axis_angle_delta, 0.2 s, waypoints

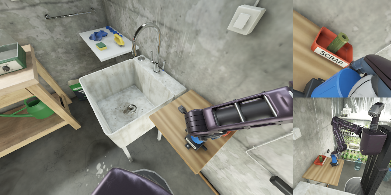R 393 -38 91, 0 0 -100, 80 -60 0, 48, tips 11 10 104, 18 71 105, 3 71 105, -11 64 102, -23 65 92. Base. Camera 114 43 549, 52 37 -77, 58 -82 0

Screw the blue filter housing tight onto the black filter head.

position: 0.1 0.0 0.0; rotation: 0.00 0.00 -1.00 32.5; gripper: 3.3; thumb: 0.4 3.3 -0.9; index: -0.1 -2.1 -0.3; middle: 0.0 -1.2 -0.2; ring: 0.1 -0.3 0.0; little: 0.0 0.0 0.0
base: 0.0 0.0 0.0
